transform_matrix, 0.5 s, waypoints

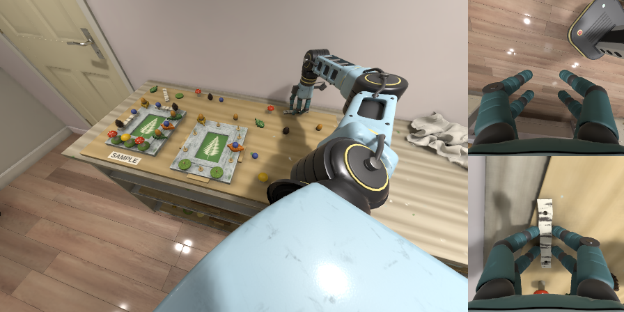R 309 -718 873, 0 0 -100, -76 65 0, 17, tips 19 -17 131, 19 16 131, -19 16 131, -19 -17 131. L 311 400 970, 0 0 -100, -78 -63 0, 39, tips 19 27 131, 19 -28 131, -19 -28 131, -19 28 131. Base. Head -47 53. Camera 102 -54 1343, 41 -44 -80, -73 -68 0
right matrix: -0.653 -0.757 0.001 0.309 -0.757 0.653 0.003 -0.718 -0.002 0.001 -1.000 0.873; gripper: 0.017; thumb: 0.019 -0.017 0.131; index: 0.019 0.016 0.131; middle: -0.019 0.016 0.131; ring: -0.019 -0.017 0.131
left matrix: 0.628 -0.779 -0.002 0.311 -0.779 -0.628 -0.001 0.400 -0.001 0.002 -1.000 0.970; gripper: 0.039; thumb: 0.019 0.027 0.131; index: 0.019 -0.028 0.131; middle: -0.019 -0.028 0.131; ring: -0.019 0.028 0.131
base: 0.000 0.000 0.000
head: -0.820 0.929

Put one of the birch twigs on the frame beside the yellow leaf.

right matrix: -0.605 -0.796 -0.002 0.313 -0.796 0.605 0.004 -0.711 -0.002 0.004 -1.000 0.894; gripper: 0.000; thumb: 0.019 -0.011 0.128; index: 0.019 0.003 0.126; middle: -0.019 0.003 0.126; ring: -0.019 -0.004 0.126
left matrix: 0.628 -0.779 -0.002 0.311 -0.779 -0.628 -0.001 0.399 -0.001 0.002 -1.000 0.970; thumb: 0.019 0.028 0.131; index: 0.019 -0.028 0.132; middle: -0.019 -0.027 0.131
